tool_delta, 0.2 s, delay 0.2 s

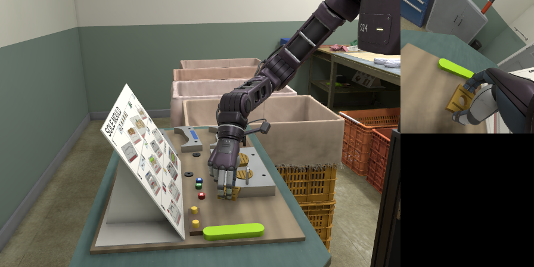R 59 418 775, -1 100 0, -33 -1 -94, 45, tips 13 10 105, 20 66 105, 6 68 105, -8 34 48, -18 34 43. Base. Camera 483, -1 34 94, 100 2 0

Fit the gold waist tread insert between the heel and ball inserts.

R492484485501501464485t502528494i499486497m499486496r499501499l500501500
